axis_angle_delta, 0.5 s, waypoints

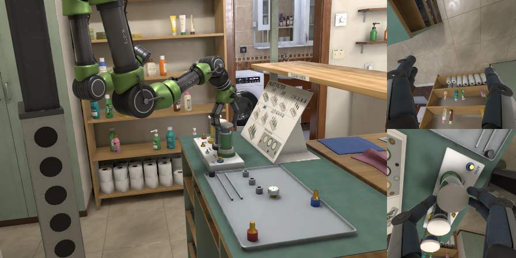R 514 -95 1012, -4 -1 -100, -99 -16 5, 57, tips 0 -38 145, 12 37 147, -12 37 147. L 344 461 1051, 17 10 -98, -78 62 -7, 126, tips 0 75 145, 12 -74 147, -12 -74 147. Base. Camera -161 -1171 1345, 43 86 -26, 89 -46 -5

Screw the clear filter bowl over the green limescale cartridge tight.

right position: -0.1 -0.1 -0.1; rotation: 0.00 0.01 -1.00 49.5; gripper: 3.8; thumb: 0.0 0.7 -0.1; index: 0.0 -0.6 -0.1; middle: 0.0 -0.5 -0.1
left position: 0.0 0.0 0.0; rotation: 0.55 0.84 0.01 0.1
base: 0.0 0.0 0.0
